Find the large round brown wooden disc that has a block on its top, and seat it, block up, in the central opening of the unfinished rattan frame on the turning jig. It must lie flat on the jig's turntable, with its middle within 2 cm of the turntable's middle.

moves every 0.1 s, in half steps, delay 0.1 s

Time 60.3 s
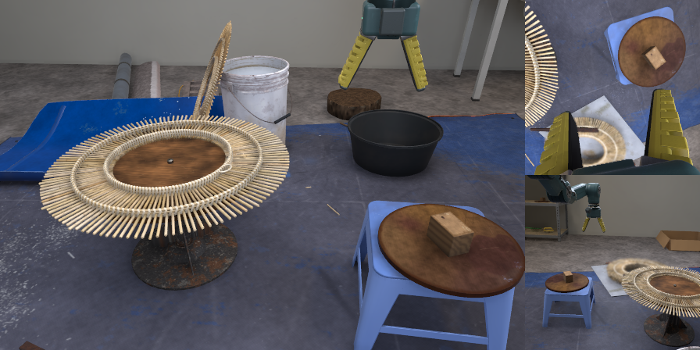C531 R549556415500600500598500482092e591500477

hold
R500506500
R500520500e500518500
R500534500e500534500
R500538502e500542500
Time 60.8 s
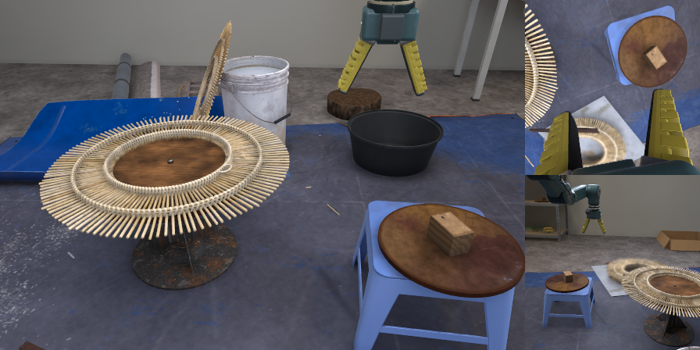C531 R549560415500600500598500482092e591501477

R500528500e500534500
R500514500
hold
hold
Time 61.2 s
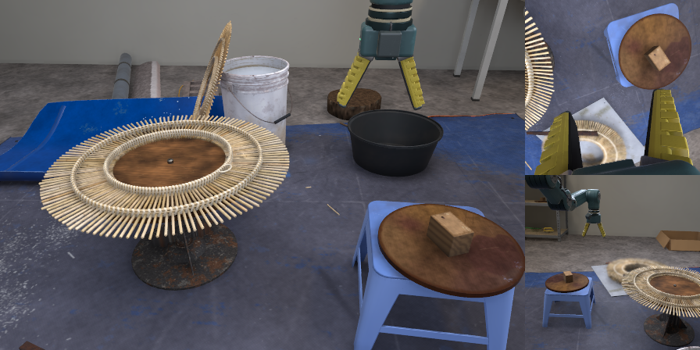C531 R549564415500600500598500482092e591508477

hold
hold
R518514499498496500500
R538528496498490500500
R560544496496486500500
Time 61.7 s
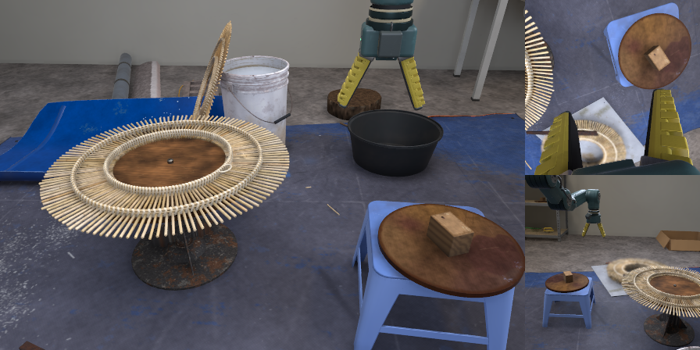C531 R550565415500600499599500483092e591508478

R570552494494484500500
R576562495494482500500
R579570493496482500500
R579576493494484500500
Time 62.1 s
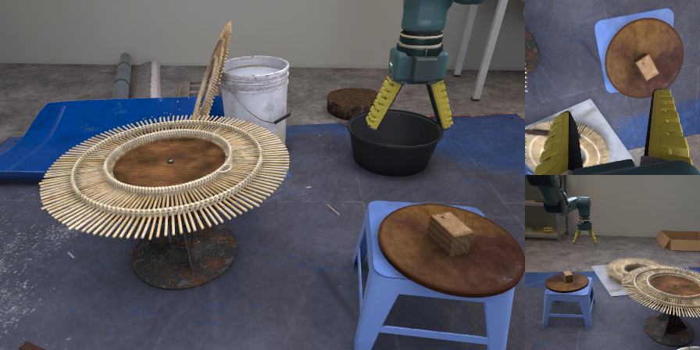C531 R565576413500600497600500495092e595511484

R575578493494484498500
R570584496494482498500
R560586494494482500500
R549584493494482500500
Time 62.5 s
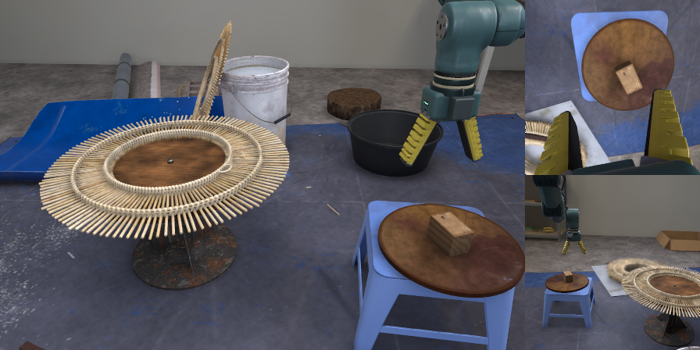C531 R581593412501600494600500508092e597515486

R534576494494484498500
R520562497494484498500
R510548499494486500500
R504534498494490500500
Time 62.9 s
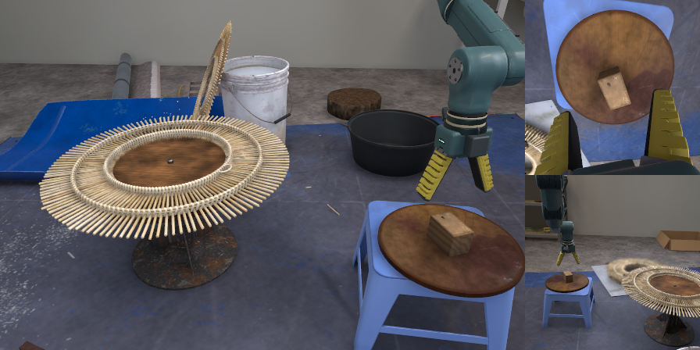C531 R589610411502600491598500520092e597518483

R502522500496492500500
R500510500
hold
hold
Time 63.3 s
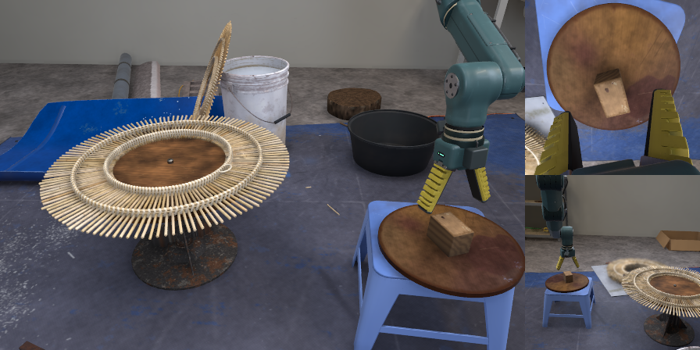C531 R589615411503599488597500526092e598519482

R500520498500500500489
R500542498500500500476
R500556496
R502560494
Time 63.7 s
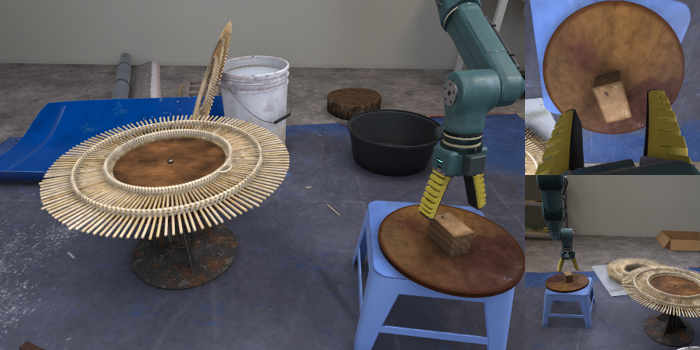C531 R589619411503599488597500526078e598520479

R502554494
R502540494
R500524498
R500514500
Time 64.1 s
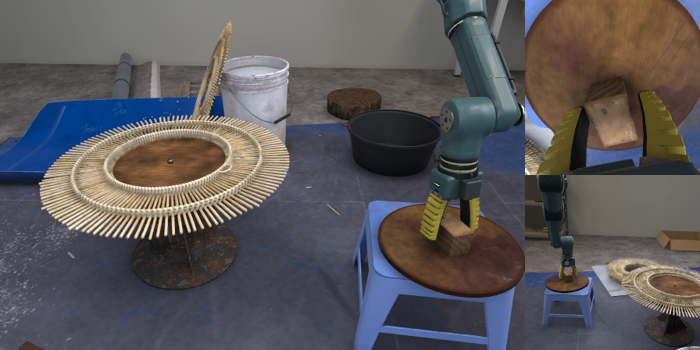C531 R590631409503599488597500526068e599521469

hold
R500502500
hold
R500500500500500500460
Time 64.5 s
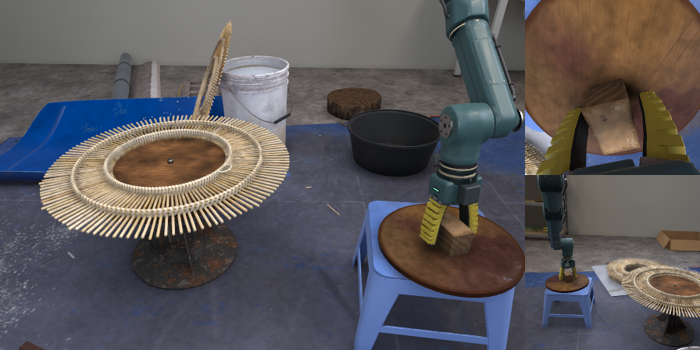C531 R590632409503599488597500526068e599521467

R500500500500500500460
R500500500500500500460
R500500500500500500460
R500500500500500500460
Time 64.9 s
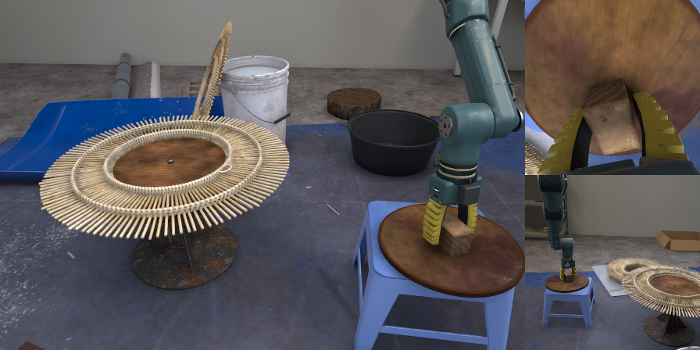C531 R590633409503599488597500526049e599521467

R500502500500500500490
R500502500500500500490
R500502500500500500490
R500502500500500500490
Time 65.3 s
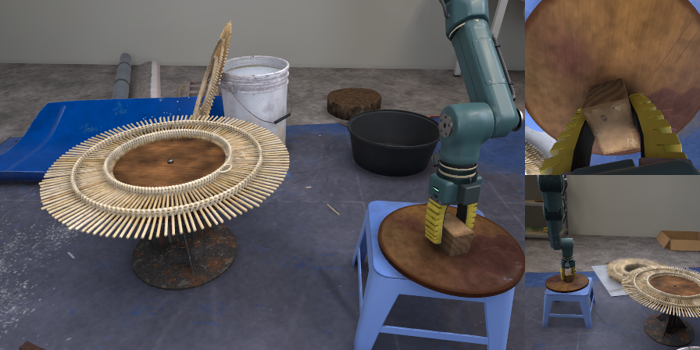C531 R590632409503599488597500526044e599521468

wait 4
R500490500
R498476502
R494456506
R489438513
